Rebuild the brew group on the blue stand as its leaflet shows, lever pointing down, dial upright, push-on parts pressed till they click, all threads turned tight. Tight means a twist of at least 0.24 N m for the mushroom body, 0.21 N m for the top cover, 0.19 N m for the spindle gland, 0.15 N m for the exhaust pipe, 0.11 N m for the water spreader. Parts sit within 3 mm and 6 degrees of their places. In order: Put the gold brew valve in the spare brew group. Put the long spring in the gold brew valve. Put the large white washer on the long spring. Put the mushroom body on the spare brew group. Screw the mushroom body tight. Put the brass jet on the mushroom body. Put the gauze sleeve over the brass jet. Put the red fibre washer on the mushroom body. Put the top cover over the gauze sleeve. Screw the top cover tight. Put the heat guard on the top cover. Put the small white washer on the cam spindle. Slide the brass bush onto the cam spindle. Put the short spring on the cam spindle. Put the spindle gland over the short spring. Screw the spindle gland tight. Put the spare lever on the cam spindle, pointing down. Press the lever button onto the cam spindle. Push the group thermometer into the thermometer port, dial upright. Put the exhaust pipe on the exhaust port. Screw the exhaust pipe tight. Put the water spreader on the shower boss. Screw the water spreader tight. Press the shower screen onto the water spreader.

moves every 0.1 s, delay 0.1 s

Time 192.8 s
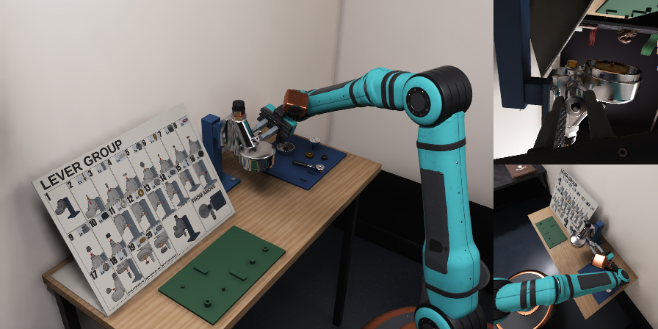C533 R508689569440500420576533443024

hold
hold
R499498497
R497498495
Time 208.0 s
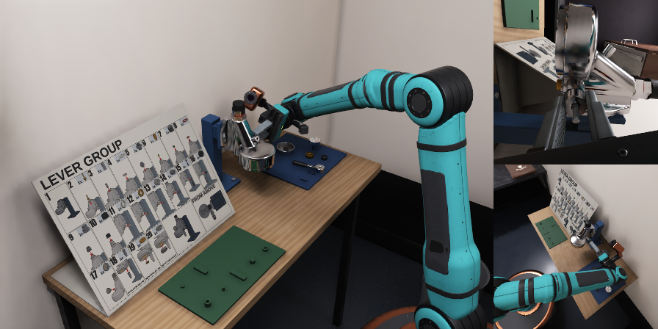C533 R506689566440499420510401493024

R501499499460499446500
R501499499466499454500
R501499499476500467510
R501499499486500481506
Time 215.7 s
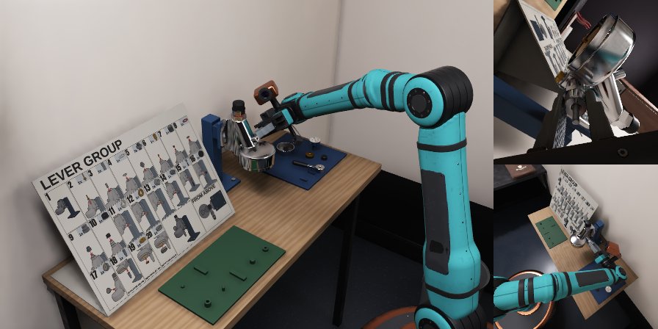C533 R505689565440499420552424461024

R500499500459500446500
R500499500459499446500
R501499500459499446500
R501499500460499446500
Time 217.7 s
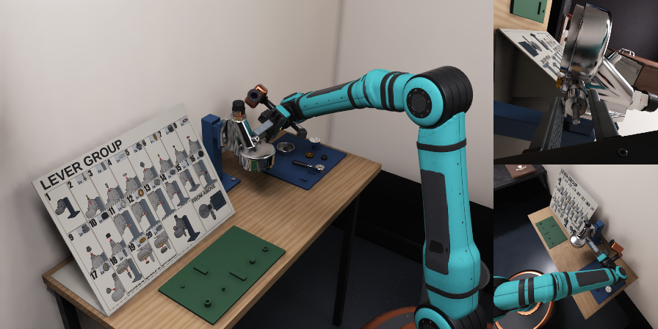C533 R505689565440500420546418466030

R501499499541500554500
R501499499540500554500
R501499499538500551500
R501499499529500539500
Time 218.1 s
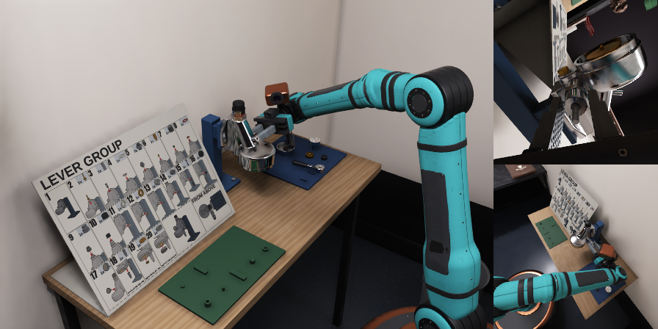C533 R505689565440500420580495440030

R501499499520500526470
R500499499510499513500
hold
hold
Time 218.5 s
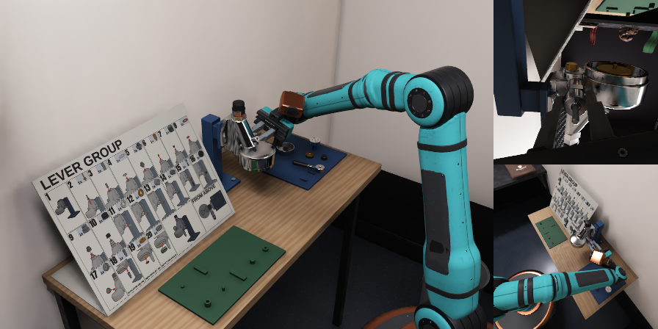C533 R505689565440500420576531443024

R500499499496500494500
R500499499484500478500
R500499500472500462500
R500499500463499451500
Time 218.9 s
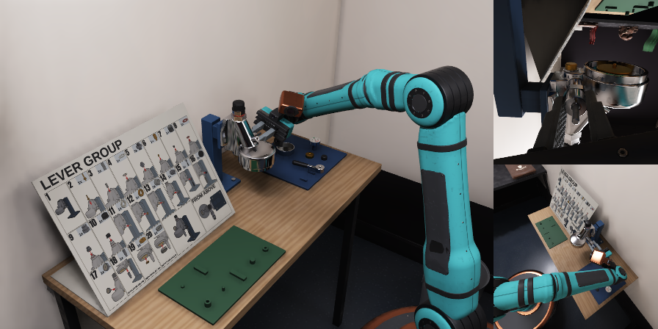C533 R505689565440500420578523441024

R500499499460499447500
R500499499460499446500
R500499499460499446500
R500499499460499446500
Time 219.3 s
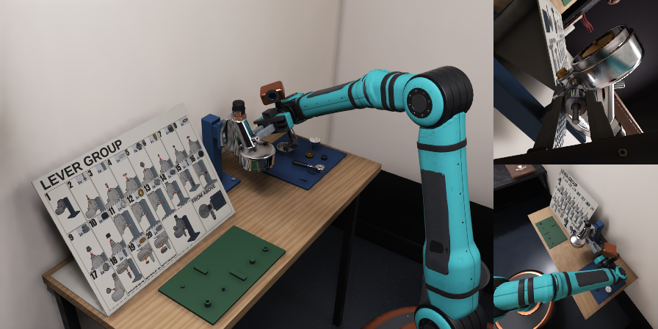C533 R505689565440499420569450448024

R500499499459500446500
R500499499459500446500
R500499499459500446500
R500499499459500446500
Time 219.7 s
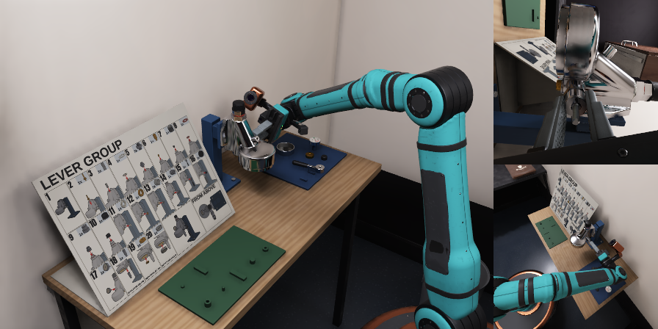C533 R505689565440499420511401492024

R500499499460500446500
R500499499465500454500
R500499499475500466510
R500499499485500480506
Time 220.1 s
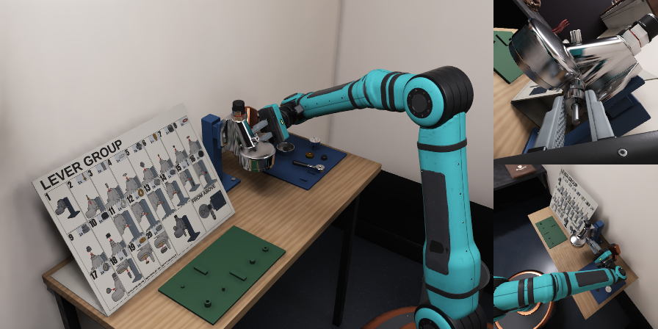C533 R505689565439499420455418535024

hold
R501499499506500507500
R501498500520500527500
R501498500532500542500
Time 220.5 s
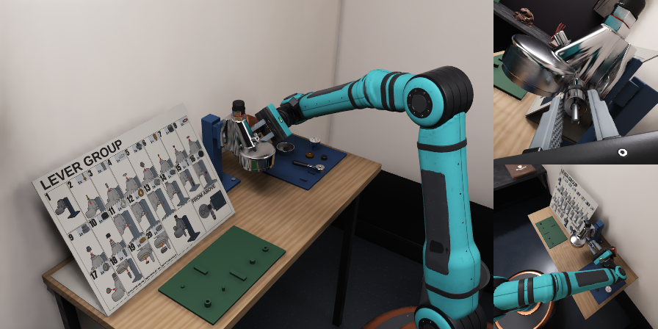C533 R505689565439500421447426541030

R501498500538500550500
R501499499539500552500
R501499499539500553500
R500499499539500553500
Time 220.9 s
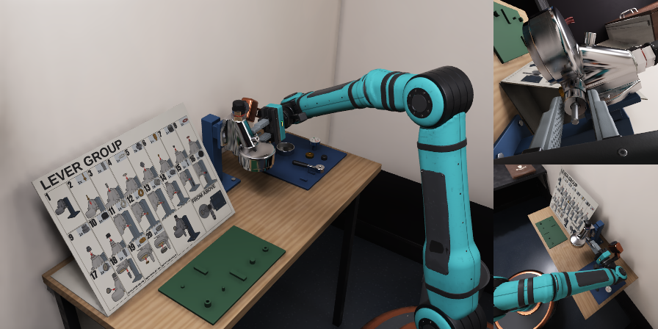C533 R505689565440500420495400504030

R500499499540500553500
R501498499540500552500
R501498499539500552500
R501498499533500545500
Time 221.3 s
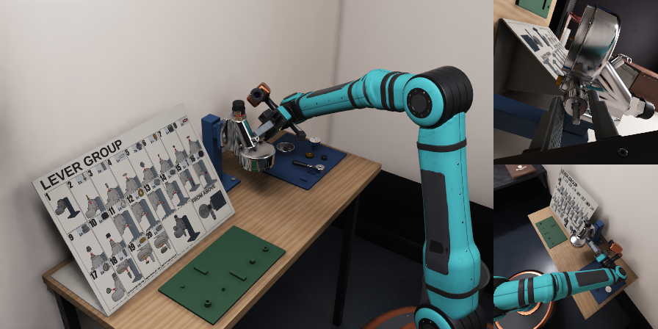C533 R505689565440500420558432456030

R501499499525500534470
R501499499515500520500
hold
hold
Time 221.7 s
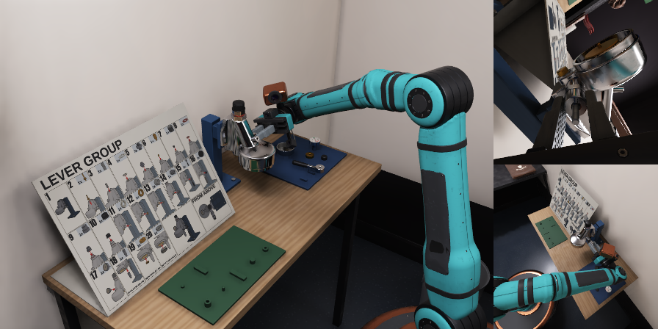C533 R505689565440500420576471442024

hold
hold
R500499499487499483500
R500499499474499466500
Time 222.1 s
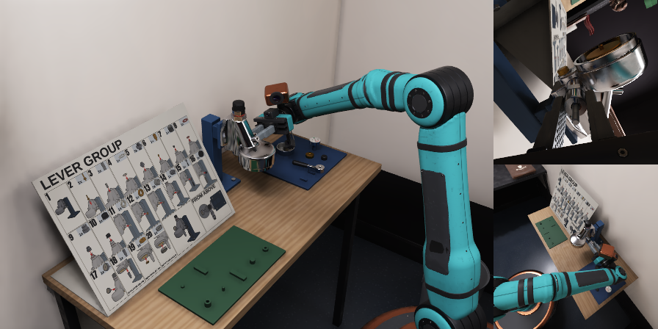C533 R505689565440500420576469443024

R500499499464499453500
R500499499462499449500
R500499499461499448500
R501499499461499448500
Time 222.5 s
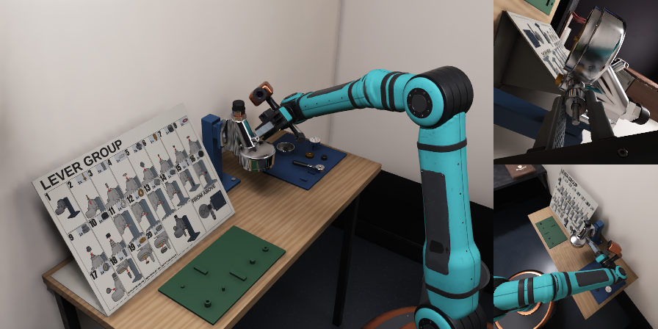C533 R505689565440500420540414470024

R501499499461500448500
R501499499461500447500
R501499499461500447500
R501499499462500449500
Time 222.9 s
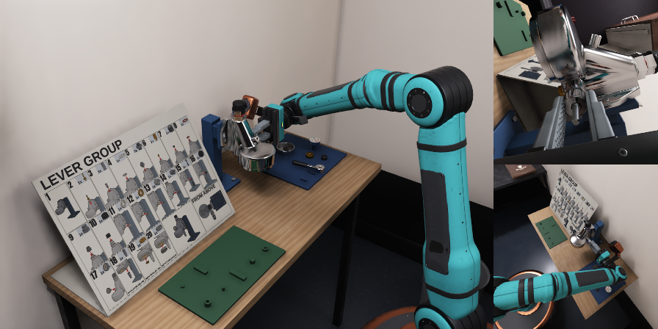C533 R505689565440499420488401510024

R501499499469500459500
R500499499478500471500
R500499499488500484500
hold
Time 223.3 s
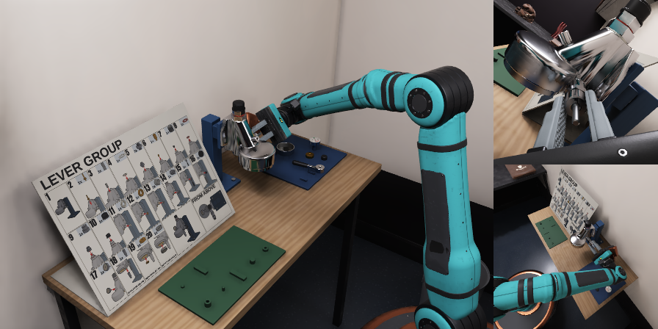C533 R505689565440500420447426541024

hold
hold
hold
R500499499499500499510
R500499499499500499506
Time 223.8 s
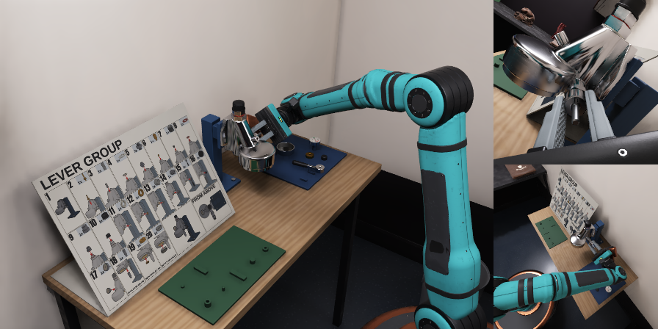C533 R505689565440500420445427542030

hold
hold
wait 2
R504498504
R510498511
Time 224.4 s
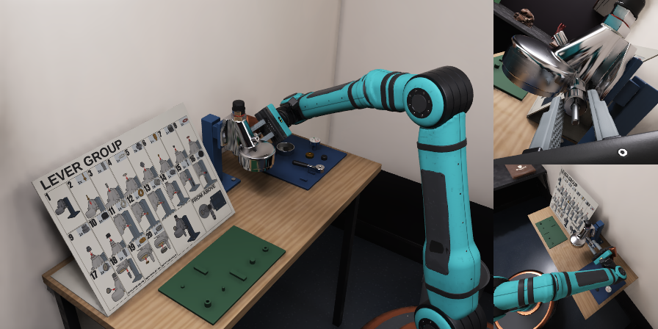C533 R505689565440500420445428542030

R516499519
R519499524
R520501524500501496511
R521504519499504488500
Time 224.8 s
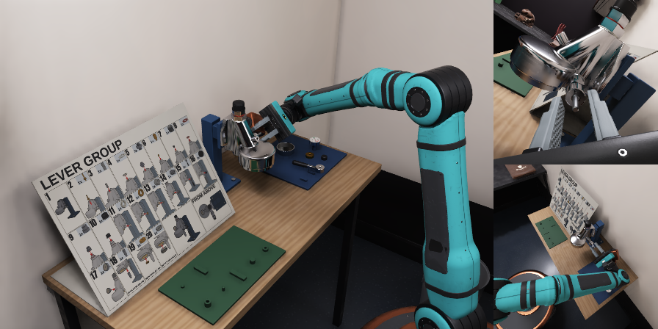C533 R510689572439500420445428542030

R522509513498509477500
R525515508496515465500
R527521506495520456500
R530524505495523452500
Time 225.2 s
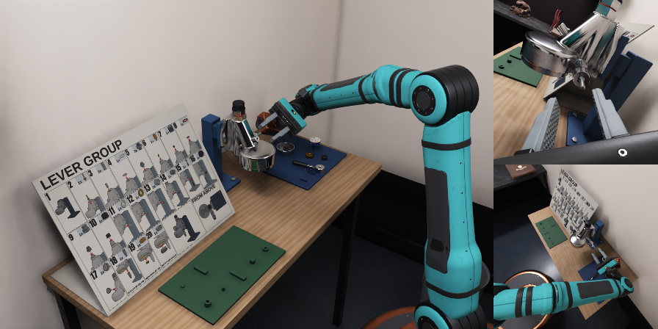C533 R518693577433516428432449552041

R532524505496526451500
R533525505497528451500
R534525505498530452500
R535525505499532453500
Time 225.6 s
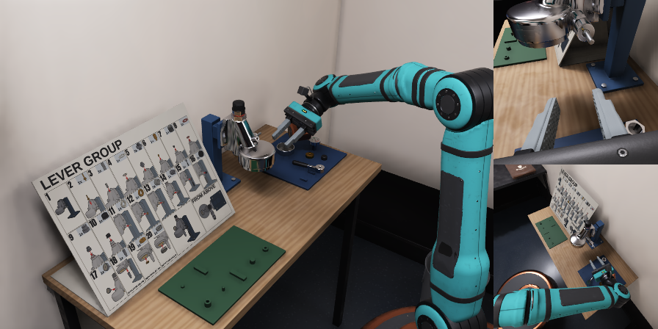C533 R527701578432547444432488572041

R537525505501534455500
R538524505503535456500
R539523504505537458500
R540523504506539460500
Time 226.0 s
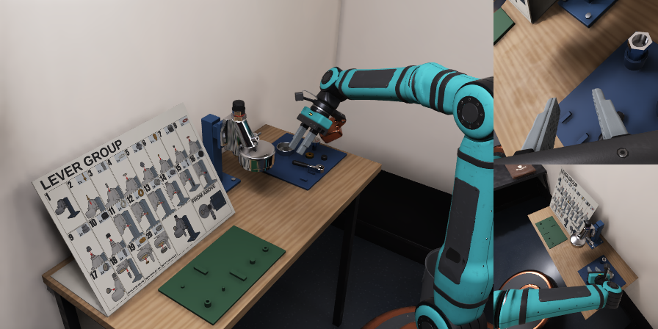C533 R541711580453583470474519595041

R540522504508539462500
R538520504509537466500
R533517503509532471500
R525513501508525478500
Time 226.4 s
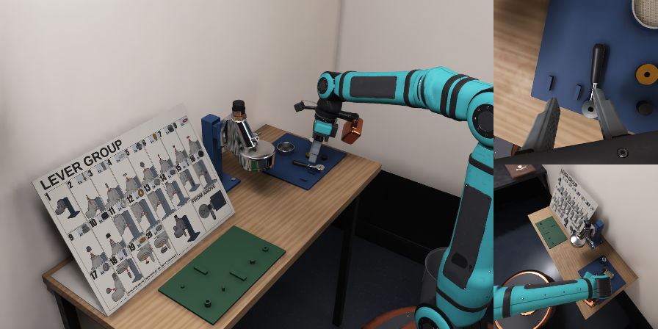C533 R553718582480598490520514597041

R516507500506516486500
R508503500503508493500
hold
hold
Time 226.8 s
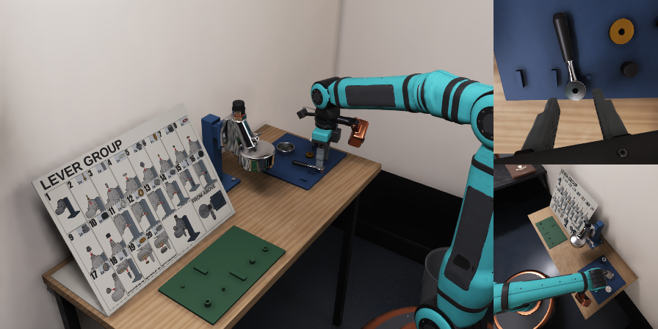C533 R560721582499600500544500590041

hold
R500506498
R500512498
R500516498
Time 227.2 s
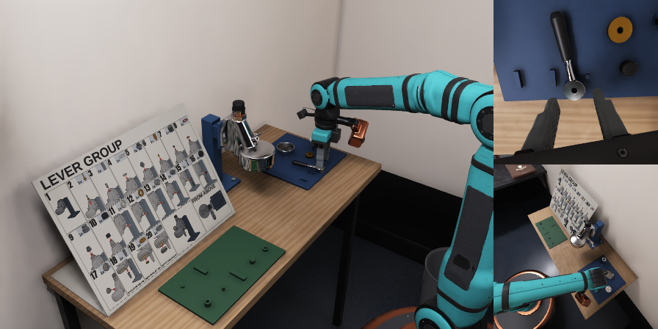C533 R560722582500600500544500590041

R500514499
R500512499
R500509499
R501506499
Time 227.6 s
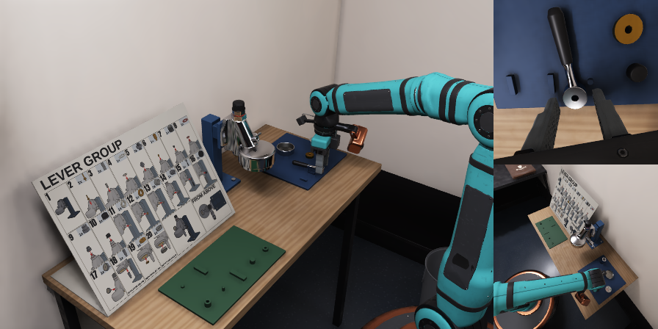C533 R560728582500600500544500590041

hold
R501500500
hold
R500499500500500500460
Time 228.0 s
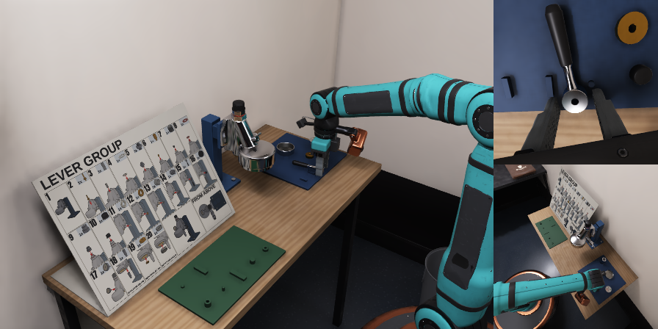C533 R560729582500600500544500590041

hold
hold
hold
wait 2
R499491499500497501500
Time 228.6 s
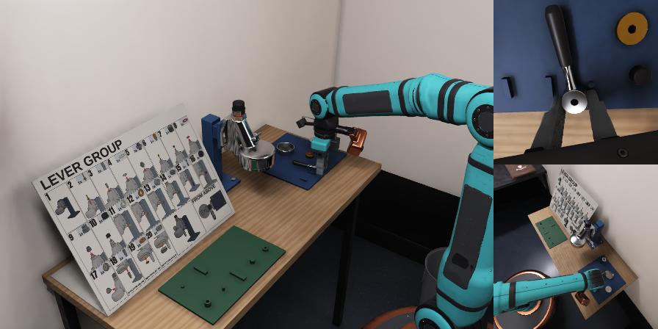C533 R560729582500600500544500590027

R497484499501493503500
R492478500502481508500
R487478501504469513500
R481479502507457518500
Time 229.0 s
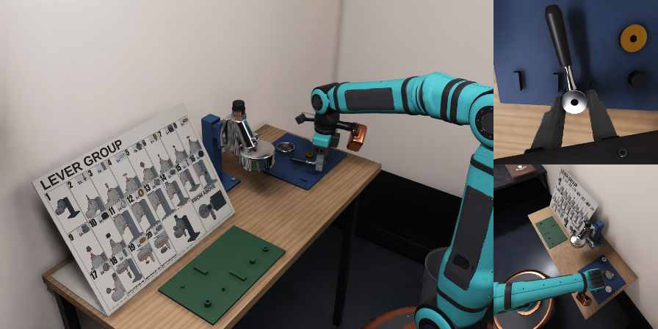C533 R557724582492600501526501596027

R479481502510452520500
R478481502512450522500
R478481501514450522500
R477481500515450522500
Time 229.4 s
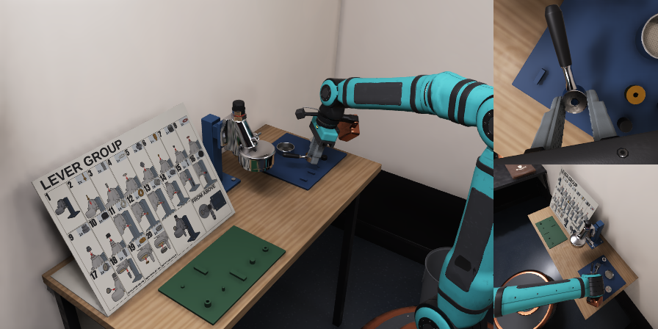C533 R551718583471596501476492597027

R477481500517451523500
R477481499518452524500
R477481499519453525500
R477481498521454526500
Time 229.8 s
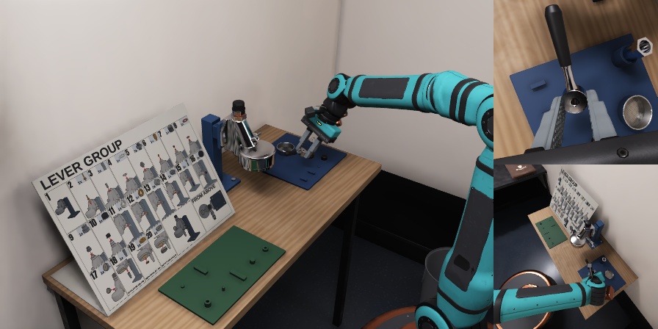C533 R542712583445584493430459559027

R477481498523454528500
R478480498525455529500
R478480498526457531500
R478480497527458533500
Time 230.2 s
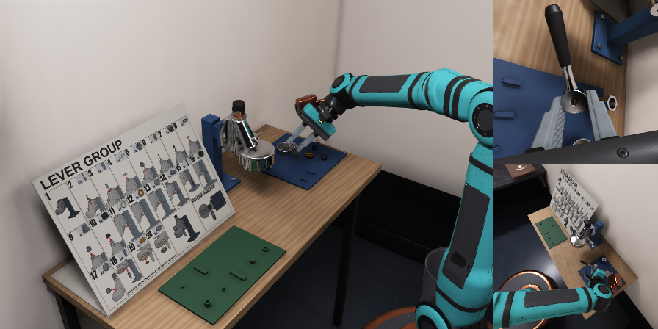C533 R535706583430569482429430509027

R479480497528459536500
R479480497529460538500
R480480496529462540500
R480480495529463542500
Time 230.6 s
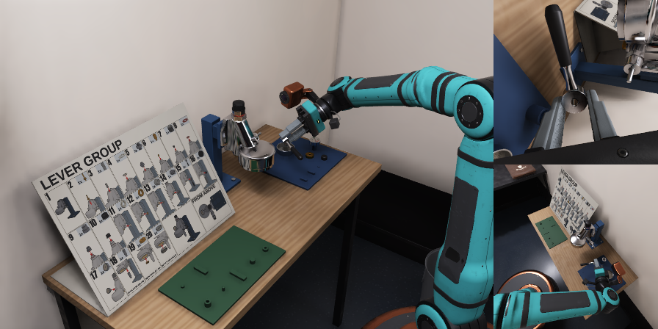C533 R526699582418543462478416451027

R482480495528465543500
R483481495528467545500
R484481495528468546500
R485482495527470547500
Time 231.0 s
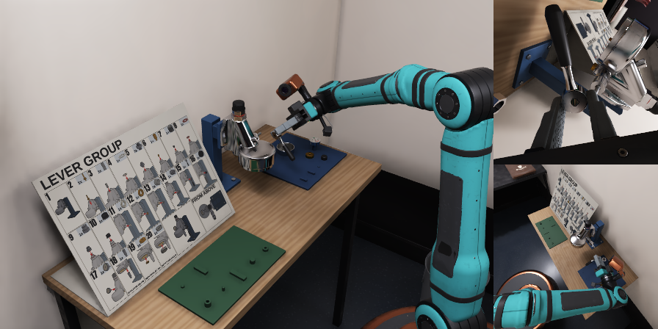C533 R520693580422519440541443428027

R486484494525473547500
R487487492521477541500
R487490489514484531500
R488494486508490519500
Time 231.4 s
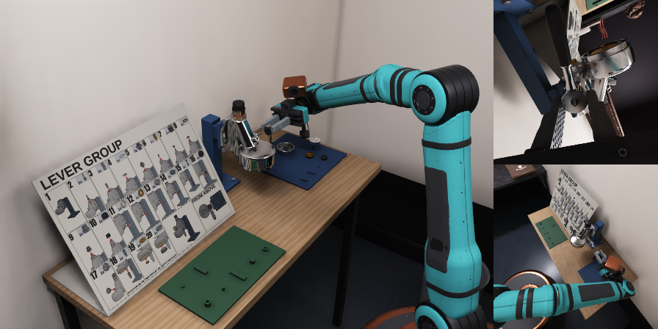C533 R515688578436503423577492436027

R489496485
R491498487
R493499489
R495499493
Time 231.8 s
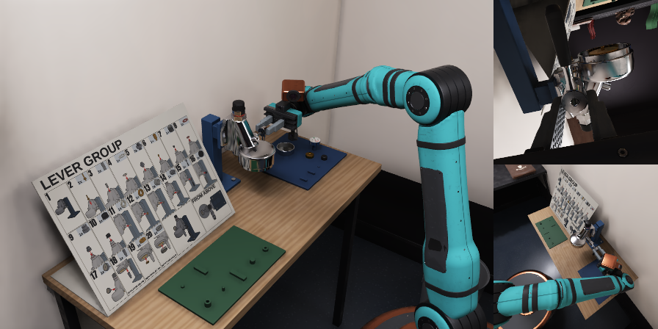C533 R512688574439500420580500439027

R498499496
hold
hold
R500499499
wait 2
R498499496
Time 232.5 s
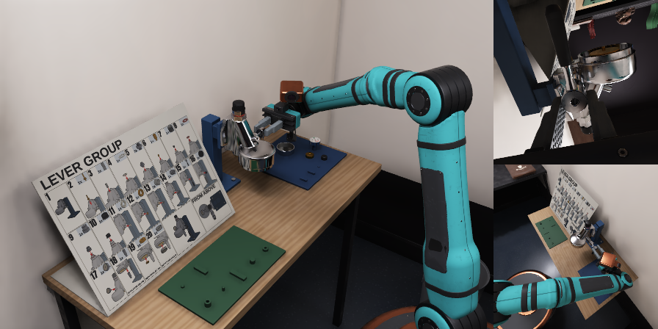C533 R511688573439500420580500439027

R496499494
R495499491
R494499491
R494499491
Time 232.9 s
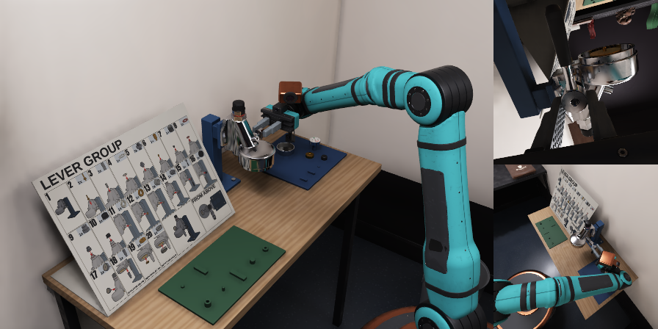C533 R510688571439500420580500439027

R494499491
hold
R498499496501500500510
R500499498500500500508
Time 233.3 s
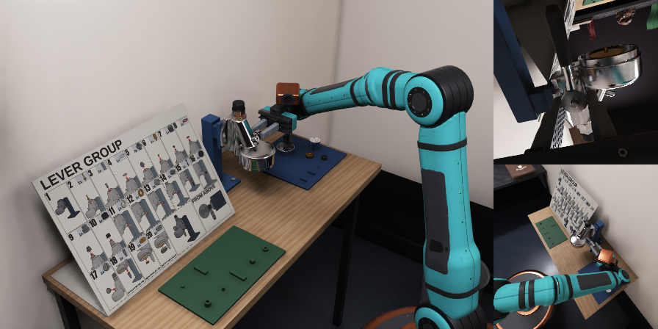C533 R508688569440500420580500440037

R500499498
hold
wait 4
R501499500
R504500503
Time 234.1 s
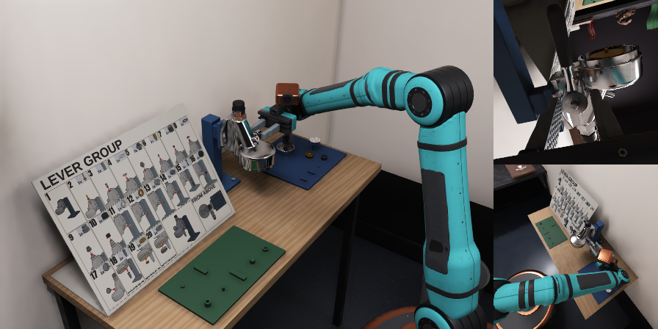C533 R508688569440500420580500440035

R507502508
R509503511
R509503510
R506501506
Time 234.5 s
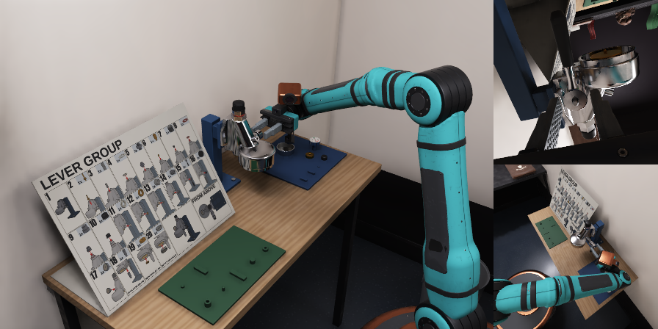C533 R510689572440500420580500440035

R504500503
hold
hold
R500499499501500500478
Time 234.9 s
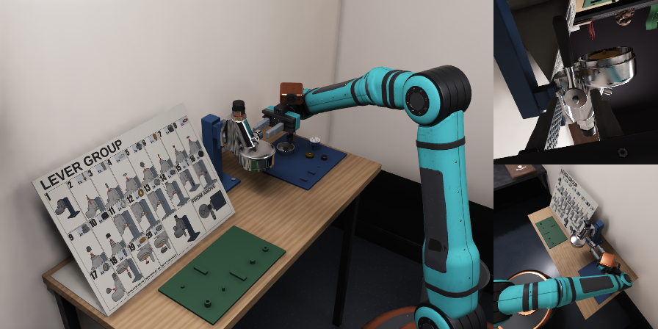C533 R511689573440500420580500440035

hold
hold
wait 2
R499498498
R498498496
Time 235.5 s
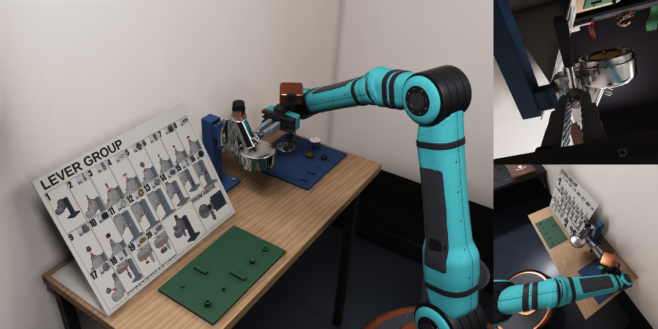C533 R511689573440501420580500440013

R497499494
R497499494
hold
hold
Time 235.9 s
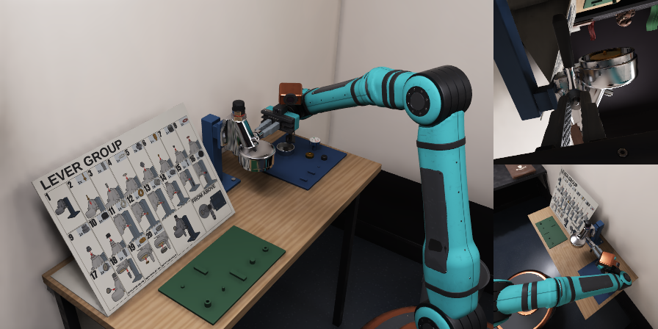C533 R510689572439500420580500439013

R497499494
R495499492
R493499490
R492499488
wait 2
R498499496
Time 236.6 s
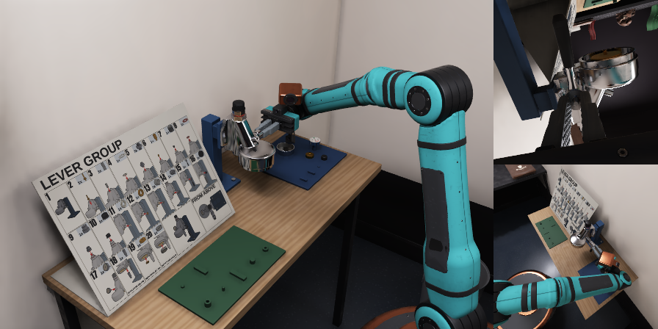C533 R510689572439500420580500439013

R504500503500500500519
R510501511500500498500
R517503517501502493500
R524509521502506482500
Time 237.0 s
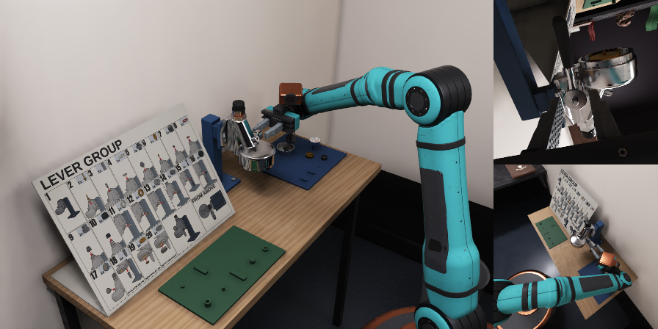C533 R511690573440501420580499440032

R528514520503510471500
R531520517504515461500
R533524517505519456500
R536525517506521455500
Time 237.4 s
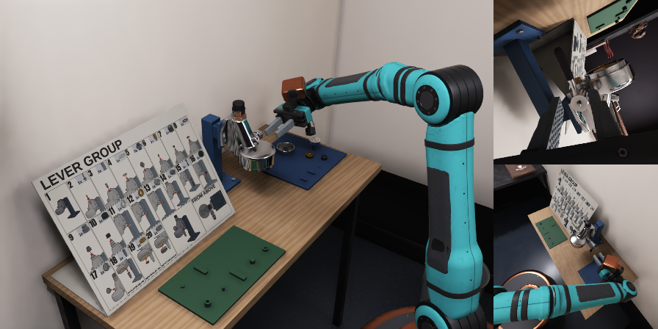C533 R522696581435530431563471428032

R538526518507523455500
R540526519509524456500
R541526519510526456500
R543525519511527458500
